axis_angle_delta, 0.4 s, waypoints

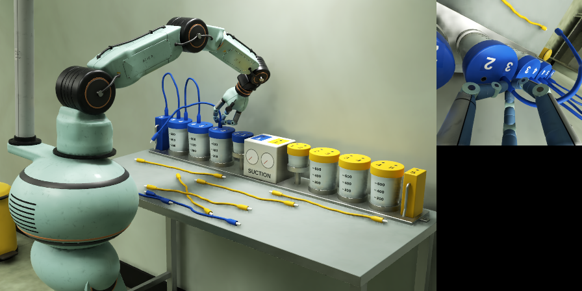R 658 109 168, -2 62 -78, 9 78 62, 7, tips 0 -11 141, 11 6 147, -9 6 146. Base. Camera -971 -1304 676, 72 63 -27, 66 -75 0

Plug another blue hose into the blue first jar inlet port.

position: 0.1 0.1 1.3; rotation: -0.93 0.09 0.37 0.2; gripper: 2.7; thumb: 0.0 -1.3 0.2; index: 1.1 0.8 -0.1; middle: -1.2 0.7 0.0
base: 0.1 0.1 0.0
